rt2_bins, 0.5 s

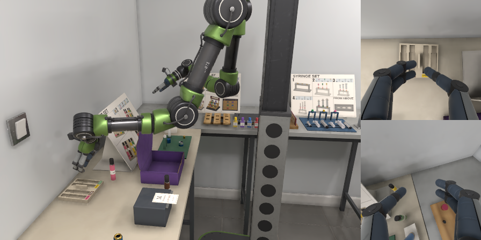R 548 -420 1089, 78 -11 -61, -14 -99 0, 59, tips 0 -39 145, 12 38 146, -12 38 146. L 605 362 968, 37 -3 -93, -2 -100 2, 15, tips 0 15 142, 12 -17 144, -12 -17 144. Base. Camera -32 1279 1531, 24 -91 -34, -97 -24 -2

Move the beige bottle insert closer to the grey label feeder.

0 128 128 128 128 128 128 134 128 128 128 128 128 128 128 128 128 134 129 104 130 151 137 189 128 130 128 128 127 128 128 127 128 128 128 128
